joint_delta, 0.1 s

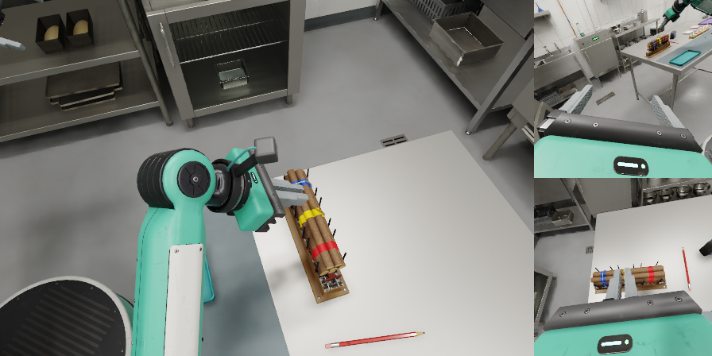R joints -39 79 67 118 -130 92 54, 462 -676 1047, 52 -56 -64, -73 -68 0, 7. L joints 52 5 -8 98 77 -88 127, 648 28 1076, 20 -95 -25, -91 -8 -41, 110. Torso joints 499. Camera 199 -746 1518, 49 22 -84, 38 -93 -3

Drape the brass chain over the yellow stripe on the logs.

R497470491554489516523493
